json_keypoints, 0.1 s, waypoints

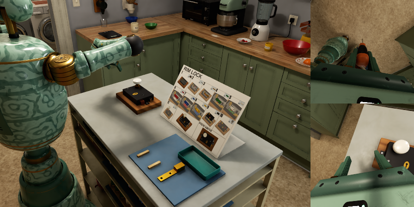R 541 -142 173, 58 0 -81, 0 -100 -1, 70. L 402 515 274, 0 -1 -100, 100 8 0, 28. Base. Camera -669 -955 797, 78 35 -52, 41 -91 0
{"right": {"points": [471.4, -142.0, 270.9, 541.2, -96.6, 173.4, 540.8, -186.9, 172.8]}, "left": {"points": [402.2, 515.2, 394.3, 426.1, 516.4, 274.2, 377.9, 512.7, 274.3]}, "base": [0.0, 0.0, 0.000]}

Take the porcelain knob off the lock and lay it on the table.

{"right": {"points": [466.2, -178.6, 271.3, 535.5, -132.2, 173.9, 534.9, -222.5, 172.3]}, "left": {"points": [402.6, 515.1, 394.0, 412.5, 515.0, 274.0, 392.6, 513.3, 274.0]}}
